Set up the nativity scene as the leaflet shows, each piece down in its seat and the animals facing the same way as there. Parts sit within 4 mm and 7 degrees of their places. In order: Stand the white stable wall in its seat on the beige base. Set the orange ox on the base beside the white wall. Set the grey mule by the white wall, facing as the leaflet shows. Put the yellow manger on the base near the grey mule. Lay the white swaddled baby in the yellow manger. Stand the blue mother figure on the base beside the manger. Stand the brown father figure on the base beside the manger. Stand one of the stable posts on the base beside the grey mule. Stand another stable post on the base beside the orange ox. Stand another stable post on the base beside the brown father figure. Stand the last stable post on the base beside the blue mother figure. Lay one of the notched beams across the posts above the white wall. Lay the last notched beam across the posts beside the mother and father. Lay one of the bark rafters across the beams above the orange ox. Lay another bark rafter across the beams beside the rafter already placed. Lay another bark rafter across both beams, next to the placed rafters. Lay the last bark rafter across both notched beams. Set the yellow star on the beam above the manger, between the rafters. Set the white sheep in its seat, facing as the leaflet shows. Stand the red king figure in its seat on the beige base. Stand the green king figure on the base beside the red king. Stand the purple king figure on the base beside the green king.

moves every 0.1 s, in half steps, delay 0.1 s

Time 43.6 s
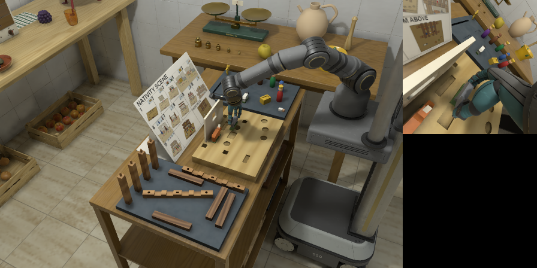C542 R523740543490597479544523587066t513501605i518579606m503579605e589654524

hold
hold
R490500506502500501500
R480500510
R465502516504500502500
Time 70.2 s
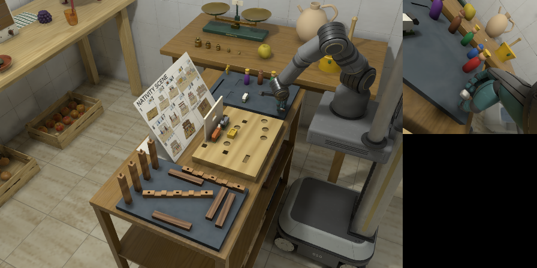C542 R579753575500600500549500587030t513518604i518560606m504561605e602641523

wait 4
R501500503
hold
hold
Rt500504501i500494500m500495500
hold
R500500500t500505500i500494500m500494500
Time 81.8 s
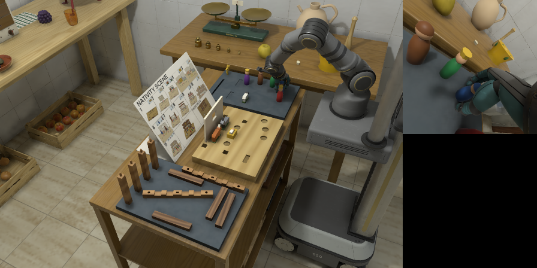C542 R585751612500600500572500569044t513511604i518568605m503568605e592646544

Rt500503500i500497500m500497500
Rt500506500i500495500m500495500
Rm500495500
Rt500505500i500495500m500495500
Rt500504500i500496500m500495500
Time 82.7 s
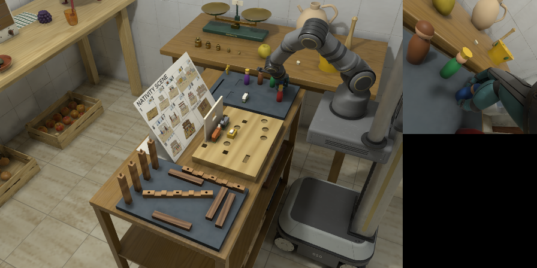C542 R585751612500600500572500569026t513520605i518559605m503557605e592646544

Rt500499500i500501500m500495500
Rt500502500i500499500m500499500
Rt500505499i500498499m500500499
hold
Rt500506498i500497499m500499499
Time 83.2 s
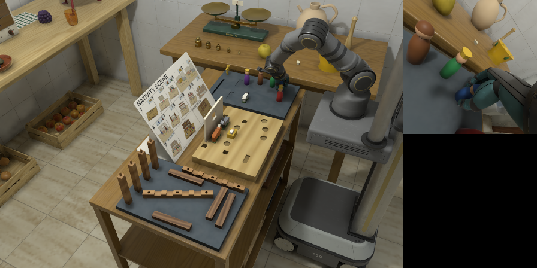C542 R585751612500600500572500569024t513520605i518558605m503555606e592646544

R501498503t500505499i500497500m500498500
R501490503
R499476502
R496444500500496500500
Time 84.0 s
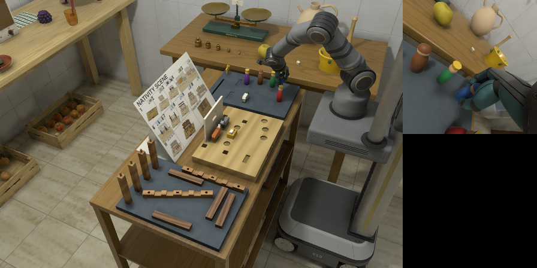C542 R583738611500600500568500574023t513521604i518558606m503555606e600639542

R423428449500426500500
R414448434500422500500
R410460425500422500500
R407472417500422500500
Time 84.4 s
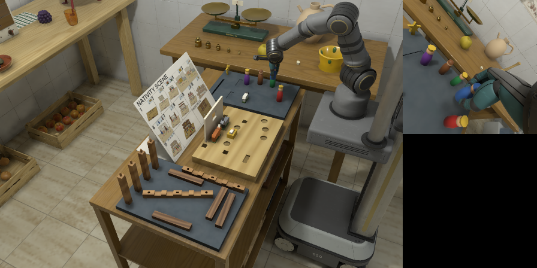C542 R571724604500600500533500594023t513521604i518558606m503555606e614631539

R408478411500422500500
R408484406500422500500
R411488401500424500500
R413492400500426500500
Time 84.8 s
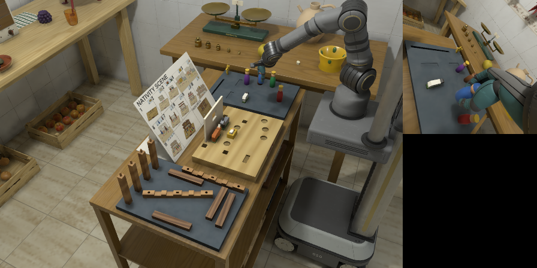C542 R555720589501600500487500599023t513521604i518558606m503555606e620628538

R415494396497426501500
R418496395497426501500
R420498394497426501500
R424502392499426502500
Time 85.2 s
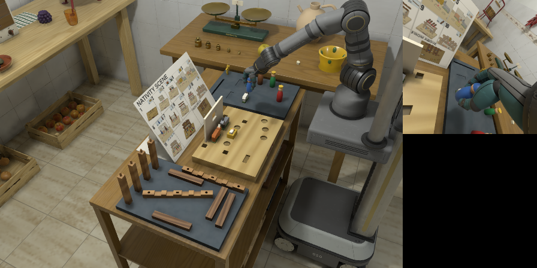C542 R541719571501600500446500584023t513521604i518558606m503555606e620628536

R426504392499424502500
R429508390499424502500
R433510392497424501500
R438514394497424501500
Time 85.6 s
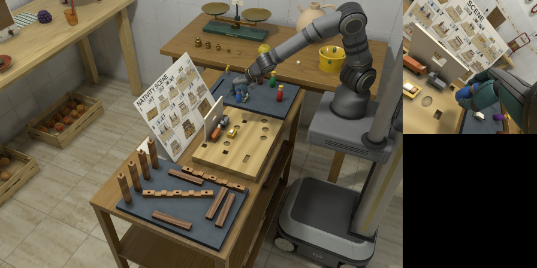C542 R528720552501600501415500553023t513521604i518558606m503555606e617630535

R444518399497424501500
R453526404499424502500
R463534411499424502500
R475550419498422499500
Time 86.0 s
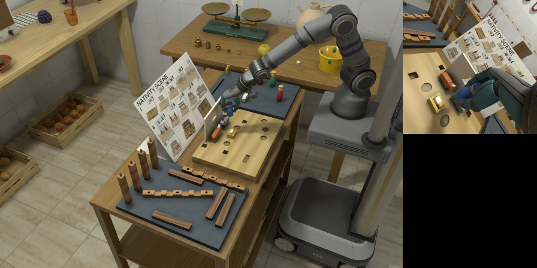C542 R518723534501600501401501510023t513521604i518558606m503555606e610633538

R485566430498426499500
R493586450496442500500
R502598470496462503500
R504582487497480501500
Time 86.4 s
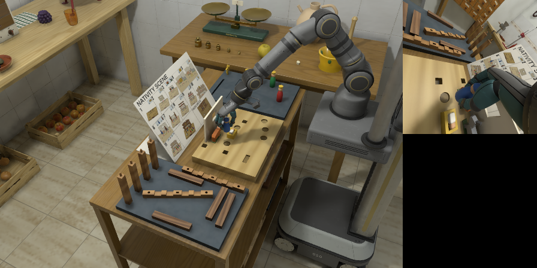C542 R515733521501600502405501468023t513521604i518558606m503555606e600640548

R504554495
R502522501
hold
hold
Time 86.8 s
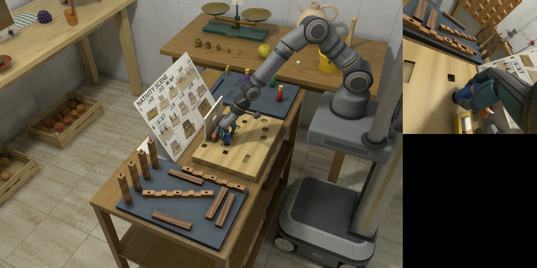C542 R515744519500600501409501460023t513521604i518558606m503555606e594646551

R501500503
hold
Rt501504499i499496499m500497498
hold
hold
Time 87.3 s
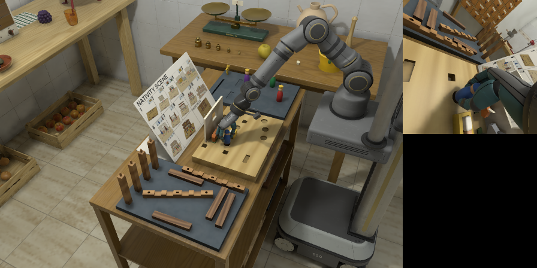C542 R515744519500600500408501460023t513521604i518557605m503555605e594646551

R500502500497500501500
R499506502496500503500m500499500
R499510502
R501510503496500503500
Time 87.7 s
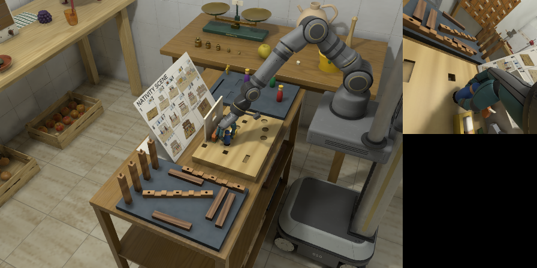C542 R515745519500600499408499460023t513520604i517557605m503554605e593646552

R502510501
R502510501
R500514500
R499514502
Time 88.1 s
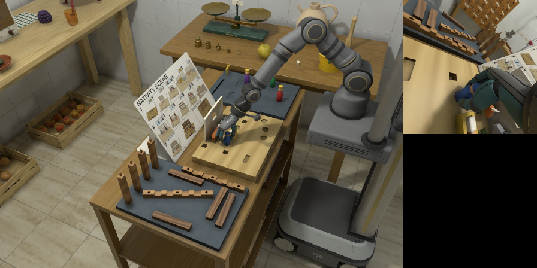C542 R515747519499600498408498460023t513520604i517557605m503555605e593647553

R499510502
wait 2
Rt500504500i500498500
Rt500501500i500499500m500499500
Rt500499500i500501500m500501500
Rt500499500i500501500m500502500
Rt500498500i500502500m500503500
Rt500497500i500503500m500503500
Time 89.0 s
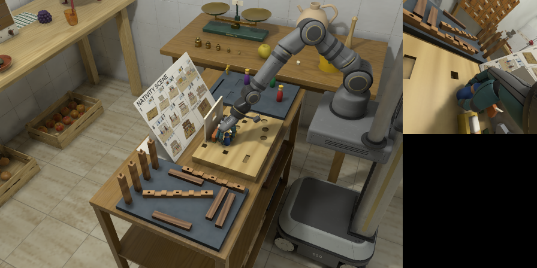C542 R515749519499600498408498460025t513519605i517558606m503556605e592648553

Rt500494500i500506500m500507500
Rt500492500i500508500m500510500
Rt500494500
hold
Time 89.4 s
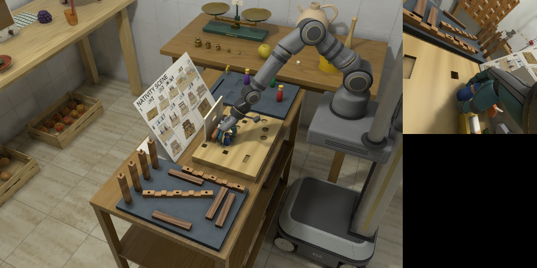C542 R515749519499600498408498460039t513513605i517565606m503564605e592648553

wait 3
R502492501
R502482501
R501466503
R501452503
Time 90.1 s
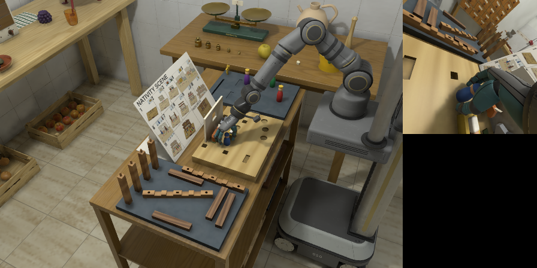C542 R515748519499600498408498460044t513511605i517567606m503567605e592648553

R501442503
R500434500
R498420504
R496404509500504500500
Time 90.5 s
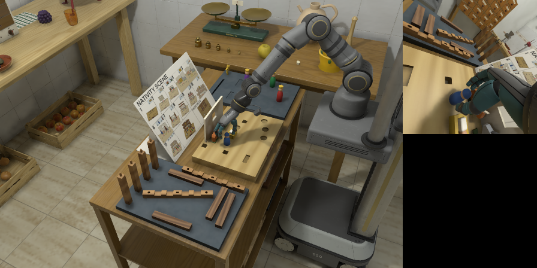C542 R515739519499600498408498460044t513511605i517567606m503567605e596644554

R494394530500522500500
R493392555500540500500
R498406586500556500500
R506426610501564498500
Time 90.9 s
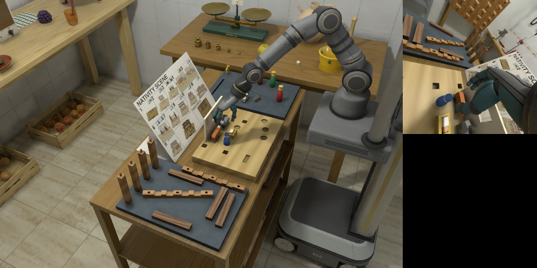C542 R514722523498600498405498469044t513511605i517567606m503567605e605636552

R516450628501566498500
R524466634501566498500
R532476636500562500500
R538482636500560500500
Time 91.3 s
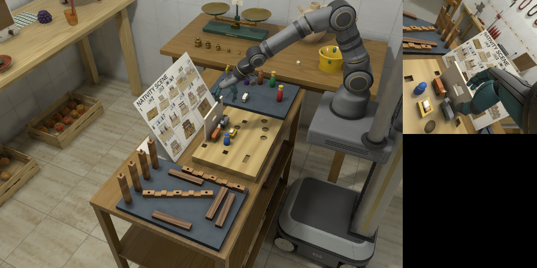C542 R516712542499600499400499506044t513511605i517567606m503567605e613631547

R542488636501558498500
R545492636501556498500
R548496635501556498500
R549496633501554498500
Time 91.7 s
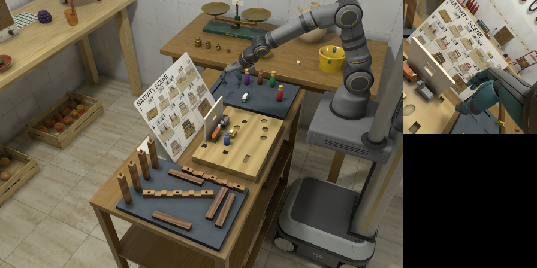C542 R523709565499600499408499540044t513511605i517567606m503567605e618629546

R551498632501554498500
R554502631501554498500
R559504629501556498500
R562506628501556498500
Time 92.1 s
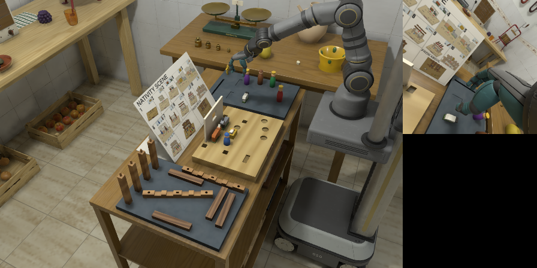C542 R531709588499600499426500567044t513511605i517567606m503567605e620629548

R564508625501558498500
R566510624501560498500
R571516619501562498500
R574524616501564498500
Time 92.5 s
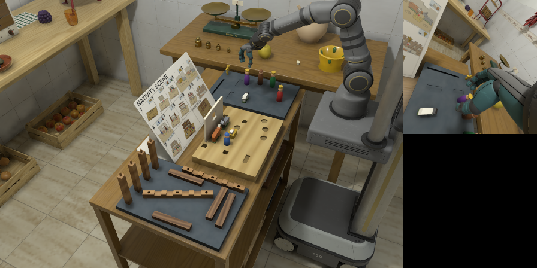C542 R542710609500600499453500588044t513511605i517567606m503567605e617630550

R578538605500568500500
R579556594501570498500e456528530
R566580566501560498500
R550594540501546498500
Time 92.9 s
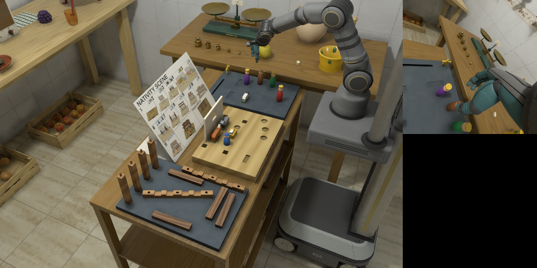C542 R555716627500600499490501600044t513511605i517567606m503567605e612633554

R528582516502526501500
R513556504502512501500
R503526499
hold
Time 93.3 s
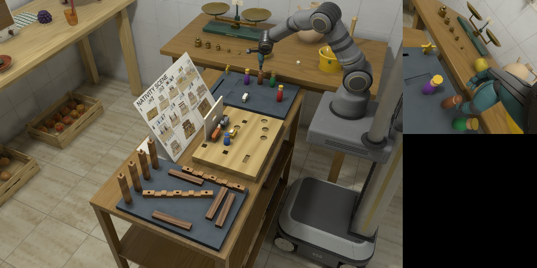C542 R562730632500600500511500599044t513511605i517567606m503567605e604638557

R500502500
hold
hold
R501514498
R504528497
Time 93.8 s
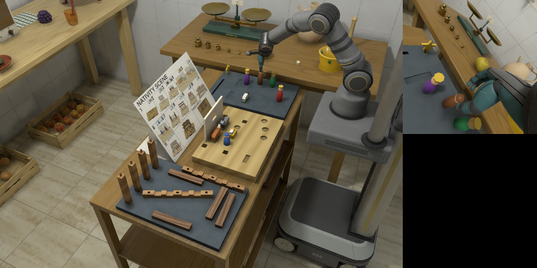C542 R562731632500600500511500599044t513511605i517567606m503567605e603639557

R504548497499500497500
R504560497
R503566499
R501562498
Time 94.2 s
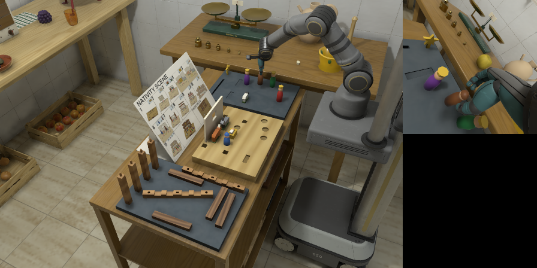C542 R562738632501600500511500599044t513511605i517567606m503567605e600642558

R500544500
R500526500
R502512501
hold
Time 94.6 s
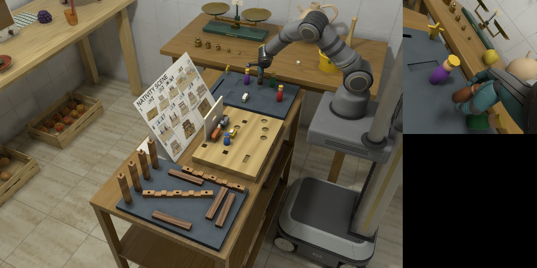C542 R562747632501600500511500599044t513511605i517567606m503567605e595646558

hold
hold
Rt500504500i500497500m500497500
Rt500506500i500495500m500495500
Rt500506500i500495500
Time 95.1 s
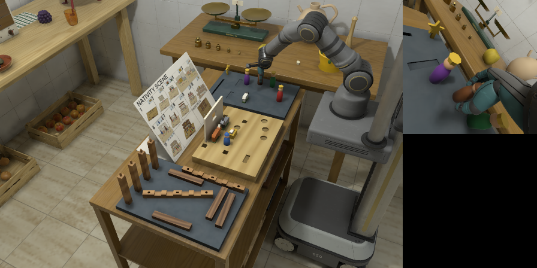C542 R563747632501600500511500599041t513512605i517566606m503566605e595647558

Rt500505500i500494500m500495500
Rt500505500i500494500m500495500
Ri500494500m500495500
Rt500504500i500494500m500495500
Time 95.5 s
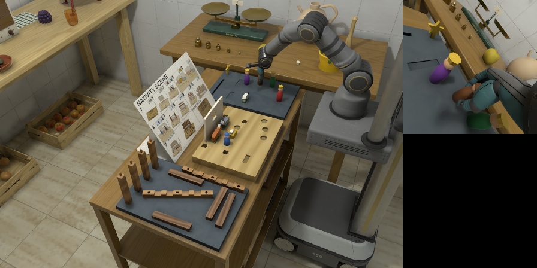C542 R563747632501600500511500599028t513519605i517559606m503560605e595647558

Rt500505500i500494500m500495500
Rt499500500i500499500m500495500
Ri500500499m500495500
Rt500503499i500497499m501500500
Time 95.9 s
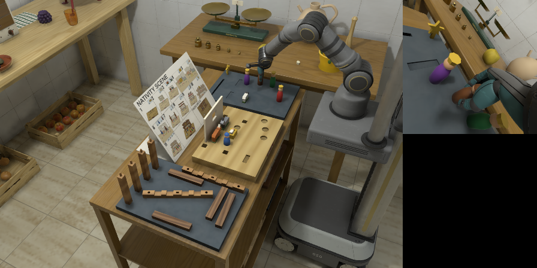C542 R563747632501600500511500599024t513519605i518557606m503555605e595647558

Rt501508499i500493499m501500500
hold
Ri500494499m500499499
R500498500
R499490502
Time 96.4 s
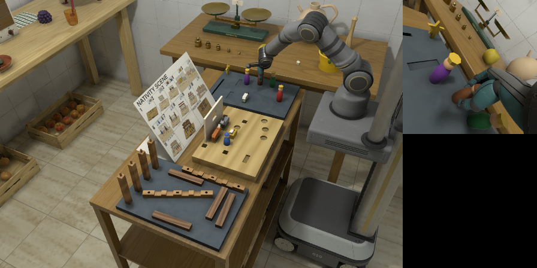C542 R563747632501600500511500599023t513520605i518556606m504555606e595647558

R499478497
R493454483500496500500
R485434462500492500500
R470434430500488500500
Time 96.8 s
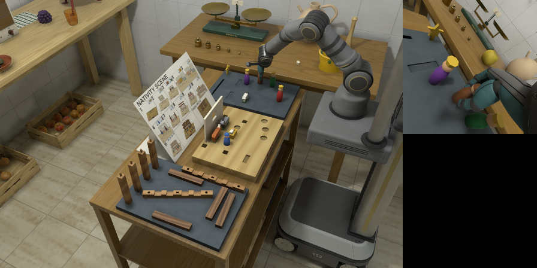C542 R562744631501600500511500599023t513520605i518556606m504555605e596645558

R462450401500486500500
R451470381500486500500
R449482373500486500500
R448488370498488499500
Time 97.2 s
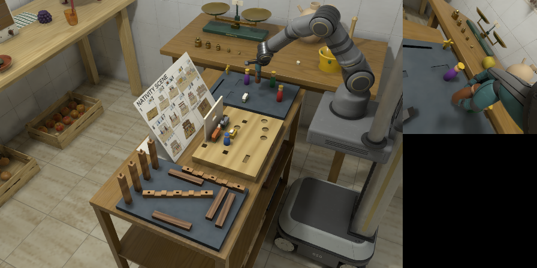C542 R556735616501600500503500600023t513520605i518556606m504555605e603638549

R450492371498488499500
R450496371498488499500
R450498371500488500500
R448500370499488502500
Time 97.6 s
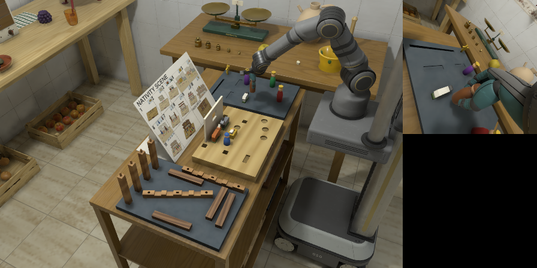C542 R548733594501600500496500600023t513520605i518556606m504555605e605636541

R448500370499488502500
R448502370497488501500
R450504371498488499500e484514468
R449508373498486499500
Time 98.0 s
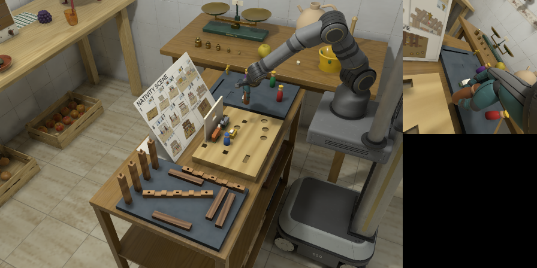C542 R539733572500600500489500599023t513520605i518556606m504555605e604637534

R451512376500486500500
R458526395500484500500
R469540418499486502500
R481540453t502507499
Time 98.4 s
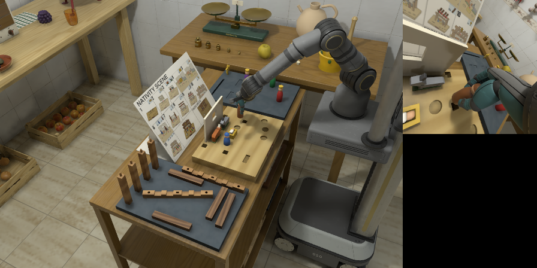C542 R530735550500600500481500598023t513520605i518556606m504555605e600641528

R491532478
R497516496
hold
hold
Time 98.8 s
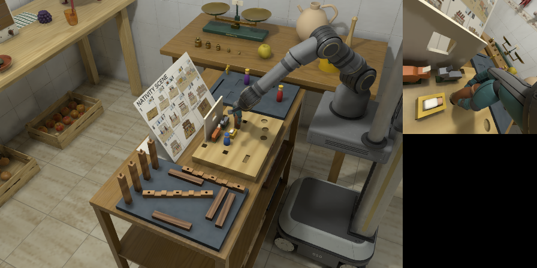C542 R528741544500600500477500597023t514520605i518556606m504554605e597644525

R501500503
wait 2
R501502503
R500504504
R502506505
